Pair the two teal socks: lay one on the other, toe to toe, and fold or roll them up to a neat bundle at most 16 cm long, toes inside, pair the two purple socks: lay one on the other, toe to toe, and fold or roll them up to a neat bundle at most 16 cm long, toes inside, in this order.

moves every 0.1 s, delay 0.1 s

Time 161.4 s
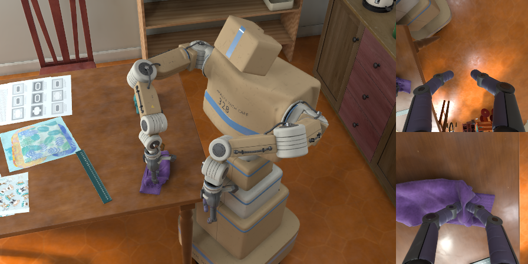C546 R458869541504600504492505400002t500494647i500512648e448774586 L508836474493600497525499403031t500524646i500477647e566747479

R501483505
R501477510
R502475515
R502477517
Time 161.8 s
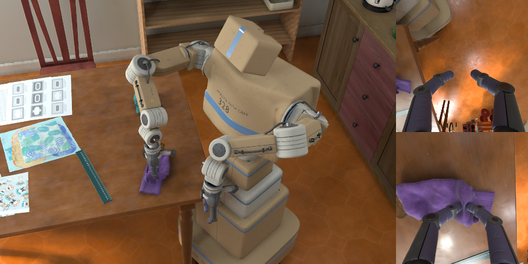C546 R458861544504600504492504400002t500494647i500512648e445769590 L508836474493600497525499403031t500524646i500477647e566747479

R502484515
R501492509
R500496504
hold
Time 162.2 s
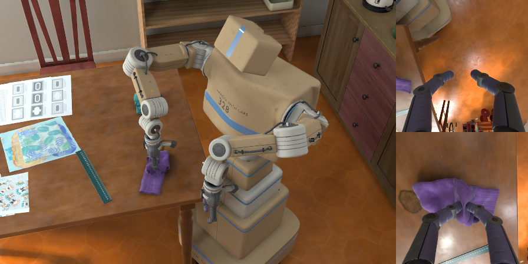C546 R458857548504600504492505400002t500494647i500512648e444766593 L508836474493600497525499403031t500524646i500477647e566747479

hold
hold
hold
hold
R501499501
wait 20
R500498507499500501500
R499497514498500501500
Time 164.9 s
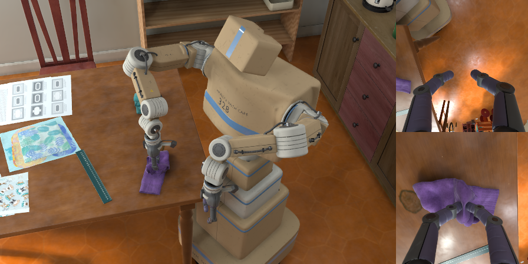C546 R458857548504600504492505400002t500494647i500512648e443766594 L508836474493600497525499403031t500524646i500477647e566747479

R498497522497500502500
R498498527497500502500e489496522
R498503526
R498508523500500501500
